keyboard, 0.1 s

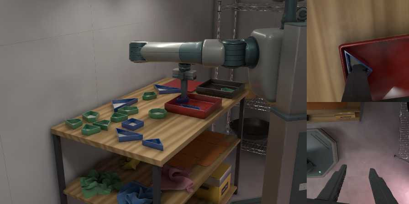R 796 409 1882, 0 100 0, 69 0 72, 52. L 165 607 1823, -1 100 0, 84 1 -54, 0. Base. Camera 637, 0 33 95, 100 1 0

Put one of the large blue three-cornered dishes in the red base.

L> a2 r13
